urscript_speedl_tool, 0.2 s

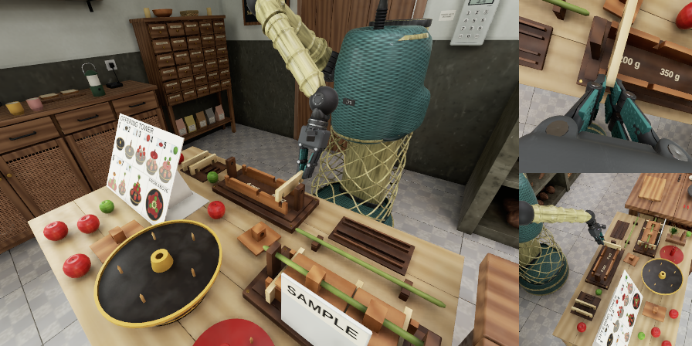R 127 431 667, -25 93 -28, -76 -1 65, 11. Base. Camera 540, -3 54 84, 100 5 0

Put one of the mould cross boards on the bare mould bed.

speedl(in_tool([-0.036, 0.001, 0.086, 0.00, 0.00, 0.00]), a=5)
rq_move(255)
set_base([0.000, 0.000, 0.00])
